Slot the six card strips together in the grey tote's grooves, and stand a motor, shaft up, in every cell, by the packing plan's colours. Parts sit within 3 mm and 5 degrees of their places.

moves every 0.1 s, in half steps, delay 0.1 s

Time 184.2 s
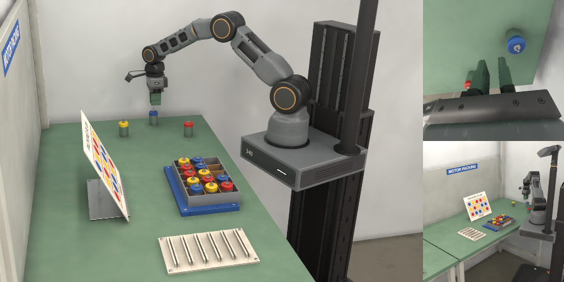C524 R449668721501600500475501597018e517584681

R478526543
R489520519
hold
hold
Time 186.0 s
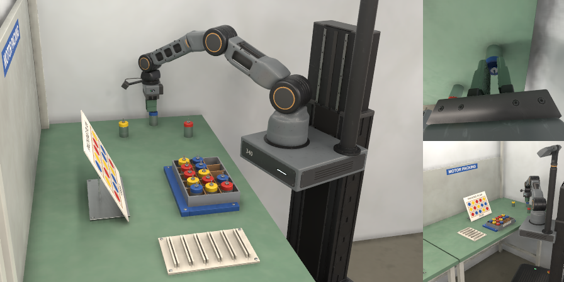C524 R445678729500600500475500597011e511598688

hold
hold
hold
R500472500
R501440497
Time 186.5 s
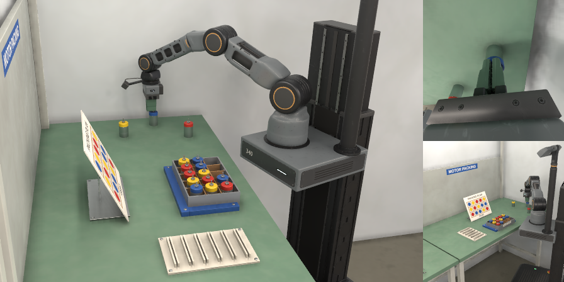C524 R444678729500600500475499597002e511597688

R506414487
R513408472
R527424446
R538448424
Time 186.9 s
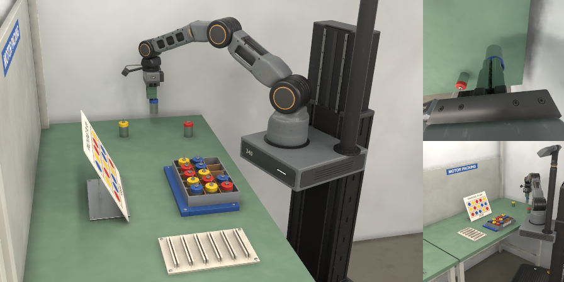C524 R445664727500600501475499597002e515588684

R544472411
R547490404
R548498403
R548498406
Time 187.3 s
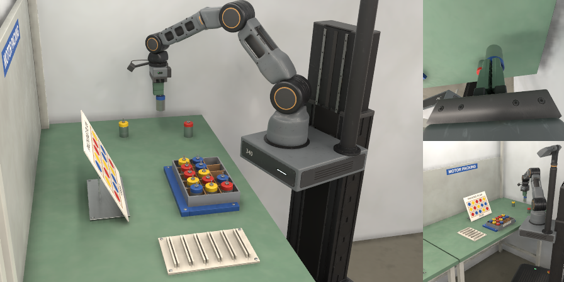C524 R454655710499600501475499597002e525572673

R547498404
R547498404
R548498403
R548498403
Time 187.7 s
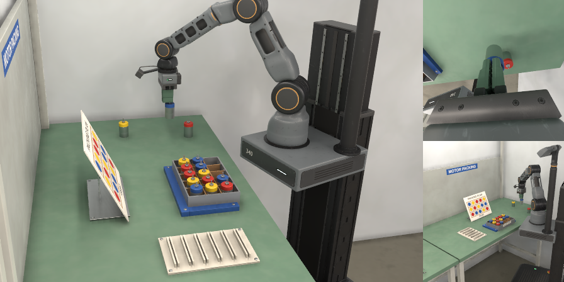C524 R466655686499600501475499597002e535563663

R548498403
R547498404
R547498404
R547498404
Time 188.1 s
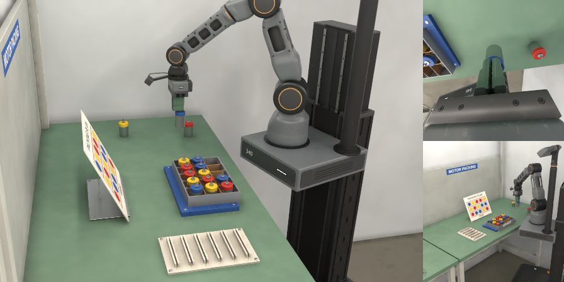C524 R476655668499600501475499597002e546558654

R547498404
R548500403
R547500404
R545498402
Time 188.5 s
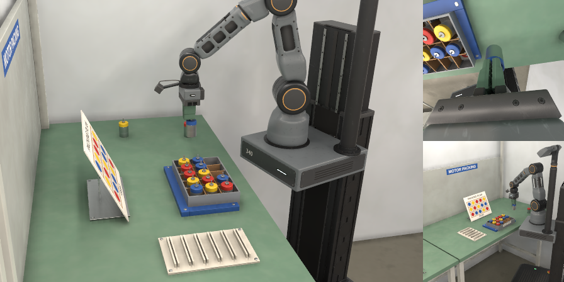C524 R488655644500600501475499597002e555555649

R547498401
R547498401
R545498402
R547502404
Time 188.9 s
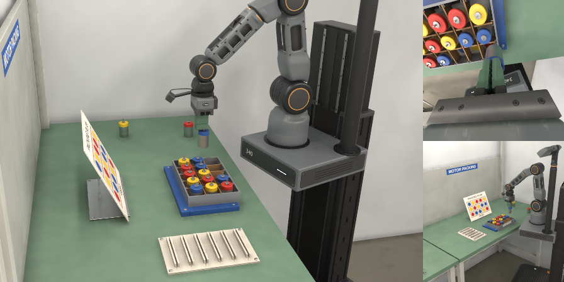C524 R499655623499600501475499597002e561554647

R544514408
R539528418
R525540447
R511544476
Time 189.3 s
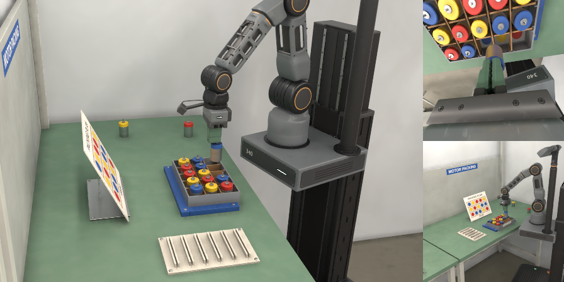C524 R509658603500600501475499597002e560555642

R502528492
hold
hold
hold
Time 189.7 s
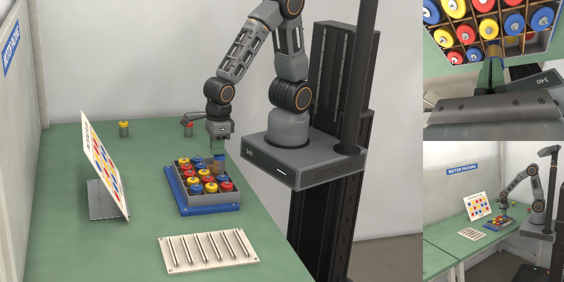C524 R510665600500600500475500597002e556556638

R500510500
R502524499
R502534499
R500538500
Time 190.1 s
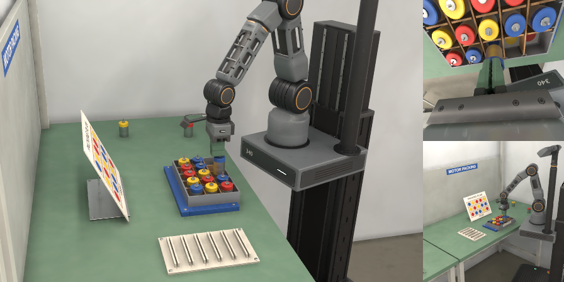C524 R510667600500600500475500597002e555556637

R500538500
R500534500
R500524500
R501514502500500500515
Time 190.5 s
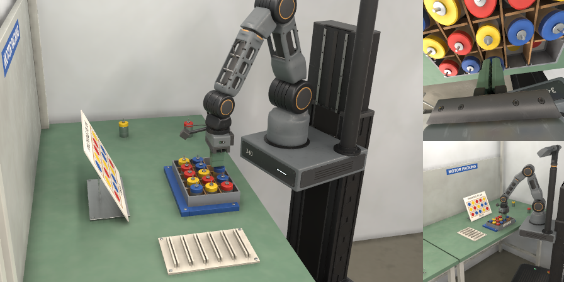C524 R510676600500600500475500597002e549559632

R501506502
hold
hold
hold
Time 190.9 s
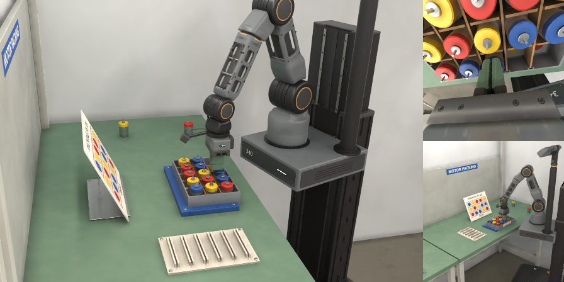C524 R510678600500600500475500597004e548559631

hold
hold
hold
R498476501
R493452507
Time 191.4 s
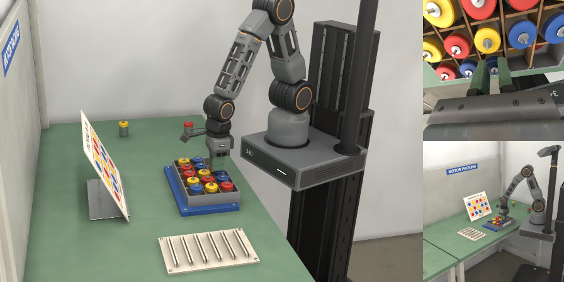C524 R510678600500600500475500597017e548559631

R472452531
R451466552
R435482568
R430494575
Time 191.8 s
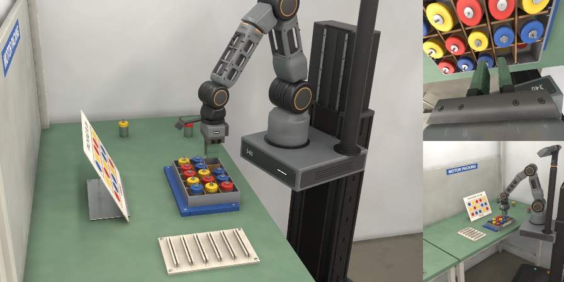C524 R506669605500600500475500597017e552557638

R428500579
R426502580
R426502580
R426502580
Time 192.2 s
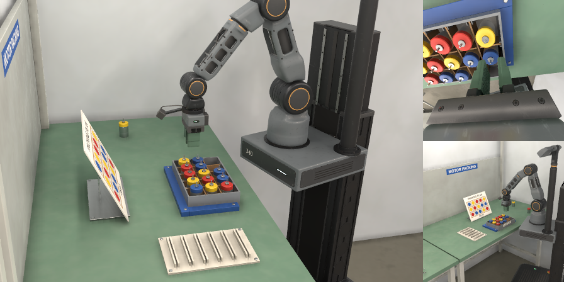C524 R491667621500600500475500597017e545558642

R428502579
R426502580
R425502579
R425502579
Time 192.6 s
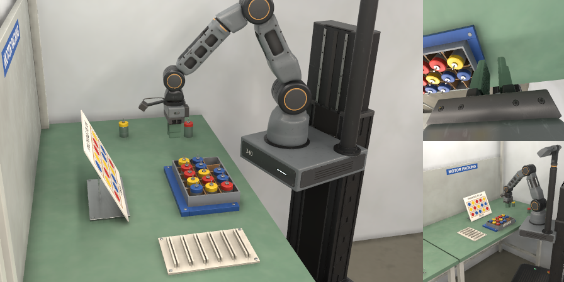C524 R473667641500600500475500597017e535562647

R428502579
R428502579
R425504579
R427504578
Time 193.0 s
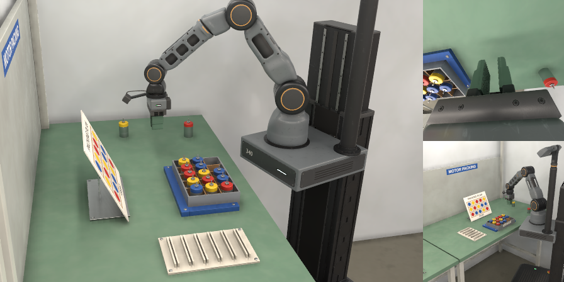C524 R456667658500600500475500597017e524569653

R428502579
R428502579
R427502578
R427502578
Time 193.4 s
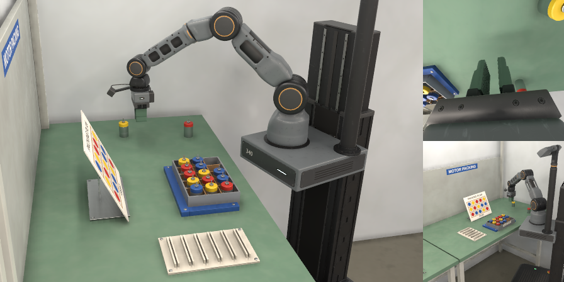C524 R440667675500600500475500597017e513580661

R427504578
R431508573
R447516554
R466524535
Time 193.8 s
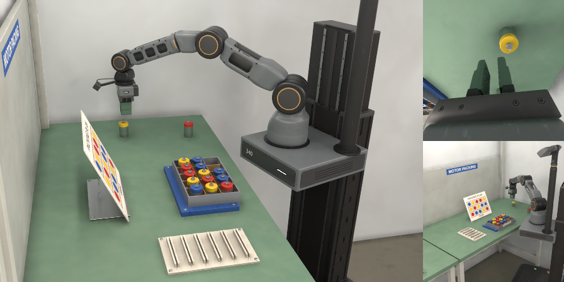C524 R426668690500600500475500597017e503598670

R484518516
hold
R500500500
hold
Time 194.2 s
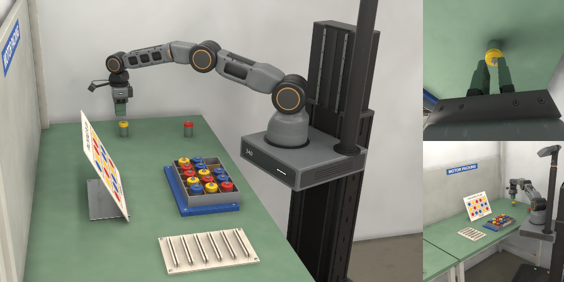C524 R419671697500600500475500597017e499608672

R500502500
R502512499
R502526499
R502532499
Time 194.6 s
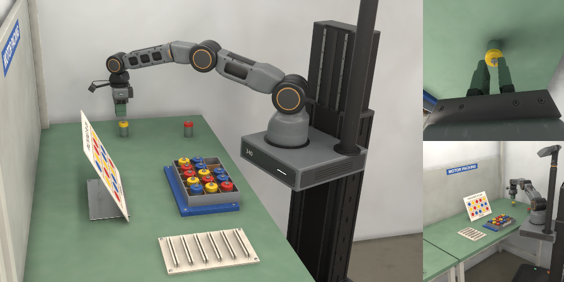C524 R420672697500600500475500597017e499608672

R500528500
R500514500
R500504500
hold
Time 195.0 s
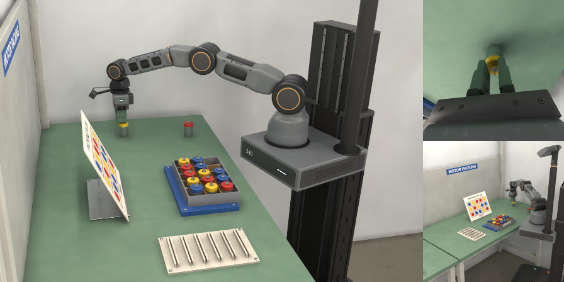C524 R420678697500600500475500597017e499610673

R500500500500500500483
hold
hold
hold
hold
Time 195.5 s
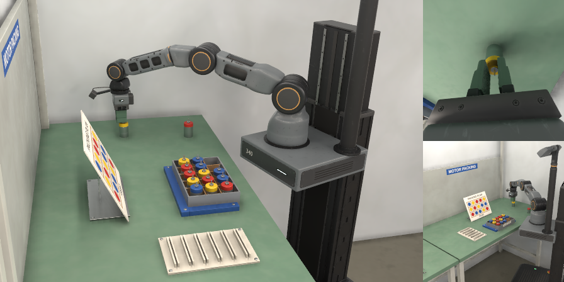C524 R420678697500600500475500597012e499610673

hold
hold
hold
R500470500
R501438497
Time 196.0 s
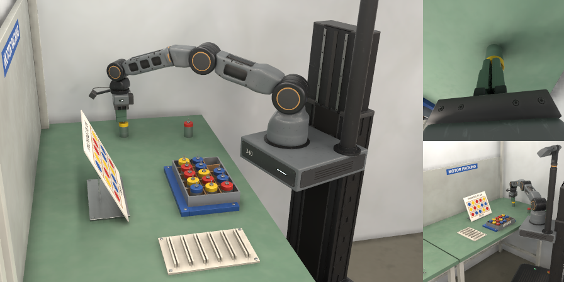C524 R420678697500600500475500597002e499610673

R509414489
R524410474
R545424456
R563450439
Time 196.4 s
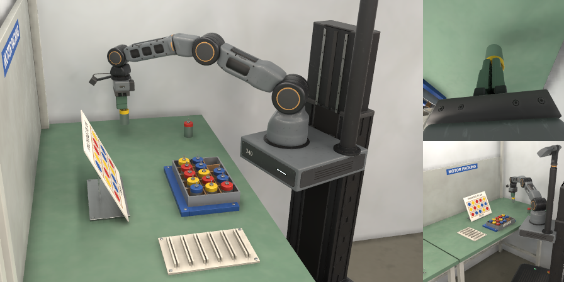C524 R422662694500600500475500597002e502599671

R572476428
R574490424
R577496425
R577498425
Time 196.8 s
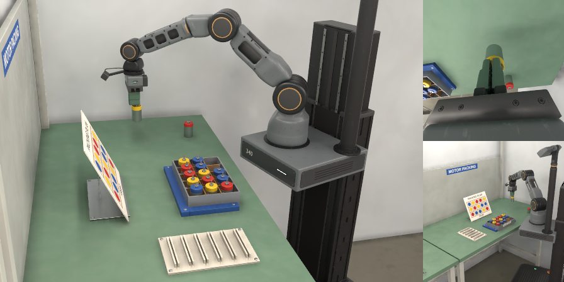C524 R438655679499600501475499597002e515578662

R576498423
R576498423
R577498425
R577498425
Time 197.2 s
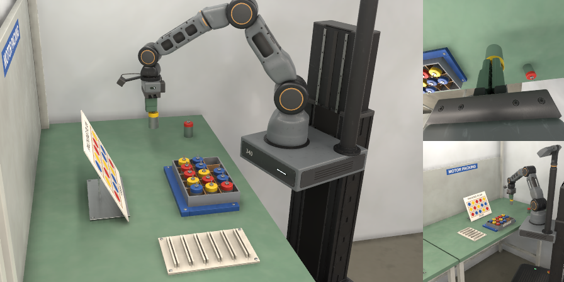C524 R455655663499600501475499597002e529566655

R576498423
R576498423
R574498424
R574498424
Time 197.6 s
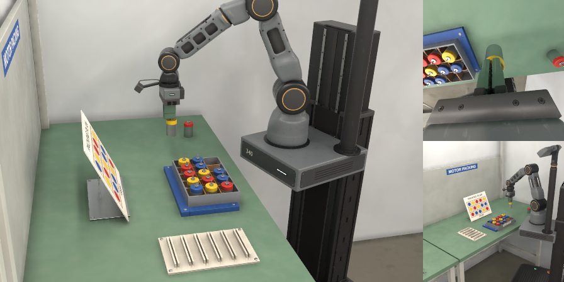C524 R472655646499600501475499597002e542559649

R575498421
R578498422
R576500423
R574502424
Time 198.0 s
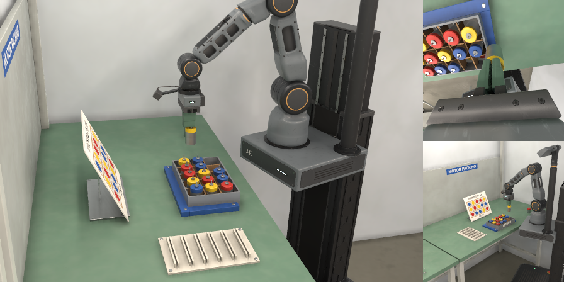C524 R489655629499600501475499597002e555555646

R569512427
R560526436
R539540457
R518544481
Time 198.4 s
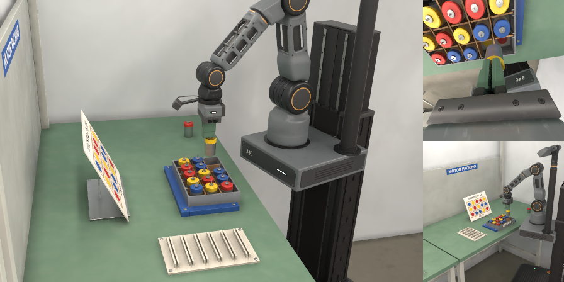C524 R505659614500600501475499597002e561554645

R504528492
R501508497
hold
hold
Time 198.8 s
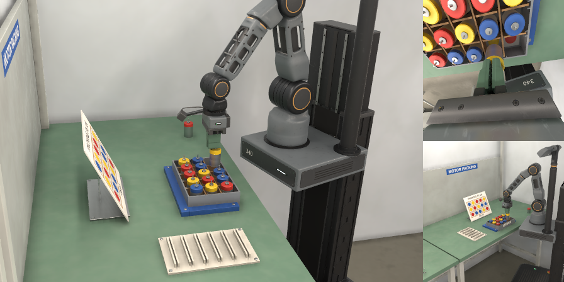C524 R507665611500600500475500597002e558555642

R499510498
R501522497
R502532499
R501538502
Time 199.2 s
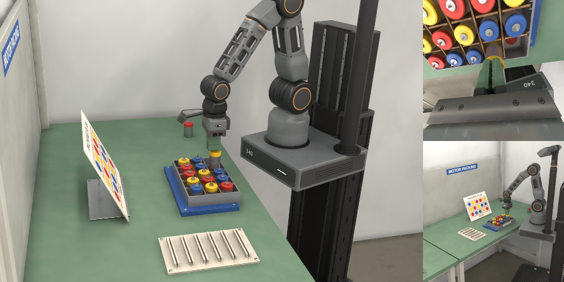C524 R507667611500600500475500597002e556556641

R500540500
R500536500
R500524500
R500514500499500503515
